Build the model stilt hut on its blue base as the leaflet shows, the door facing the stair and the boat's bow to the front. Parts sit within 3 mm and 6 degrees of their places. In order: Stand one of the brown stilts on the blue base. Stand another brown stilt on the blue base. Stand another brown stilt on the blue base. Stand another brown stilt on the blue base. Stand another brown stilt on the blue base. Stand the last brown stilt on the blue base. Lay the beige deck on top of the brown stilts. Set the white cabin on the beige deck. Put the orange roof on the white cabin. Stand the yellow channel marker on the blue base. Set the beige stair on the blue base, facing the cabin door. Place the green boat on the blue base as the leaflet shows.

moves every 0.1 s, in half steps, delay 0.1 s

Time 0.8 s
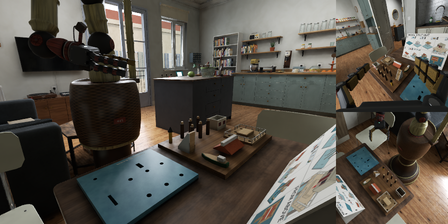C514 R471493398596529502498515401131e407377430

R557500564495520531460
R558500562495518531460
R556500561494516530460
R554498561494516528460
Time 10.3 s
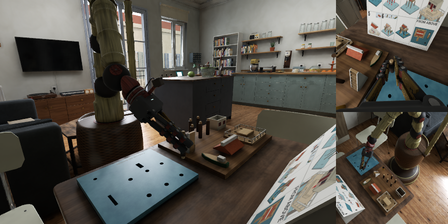C514 R510548359571565473464500407014e434423441

R497524492
R500512500
hold
R499496502
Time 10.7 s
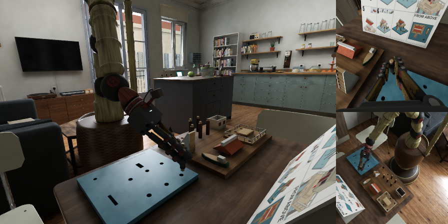C514 R510554356571565472463499407014e436427436

hold
hold
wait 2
R501496503
hold
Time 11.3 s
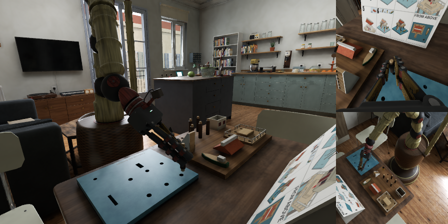C514 R510554356570565472463499407014e436427436

hold
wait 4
R494496498
R491498496
R491500496
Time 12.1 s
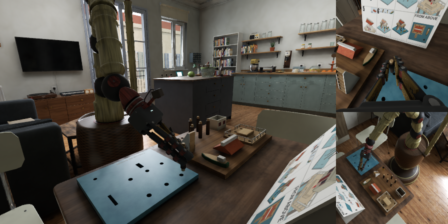C514 R510554356570565472463499407014e436427436

R493504497
R496506498
R497508501
R499508502
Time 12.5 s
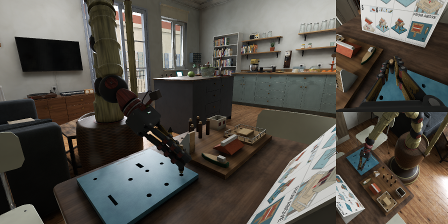C514 R509555355570565472463499407014e435427434

R499508502
R499508502
R497508501
R497508501
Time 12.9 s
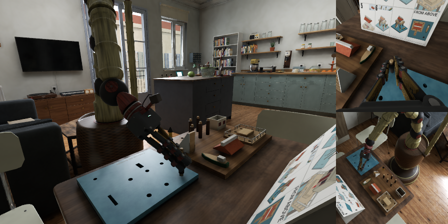C514 R509557355570565472463499407014e436429433

R497506501
R499502502
hold
hold
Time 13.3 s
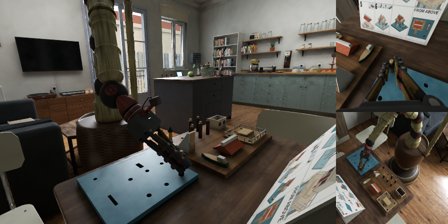C514 R509559355571565472463499407014e436430432

R499498502502500501520
hold
hold
hold
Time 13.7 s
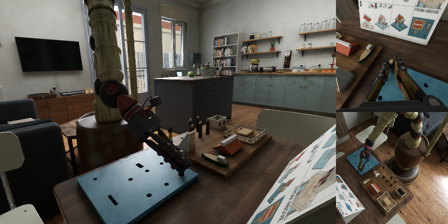C514 R509559355570565472463500407014e436429432

hold
hold
hold
hold
hold
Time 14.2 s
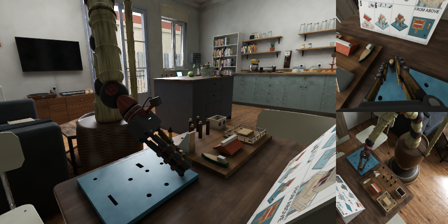C514 R509559355570565472463500407026e436430432

hold
hold
hold
hold
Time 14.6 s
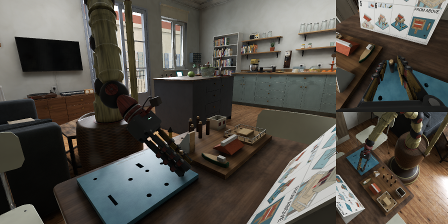C514 R509559355570565472463500407034e436429432

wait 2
R489486506
R478476510
R469460517
R466450524500500500504
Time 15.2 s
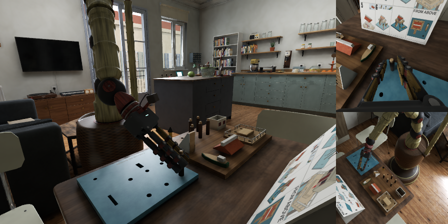C514 R506556356570565472463500407034e435428434

R475438542500498500500
R490436563500496500500
R505436583500494500500
R511444596500494500500
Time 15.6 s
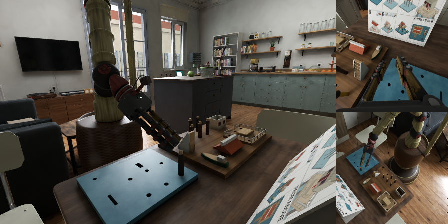C514 R502544366571565473464500407036e429420446

R513458606500492500500e484466576
R513470610501492498500
R515484611501492498500
R514496613501490498500
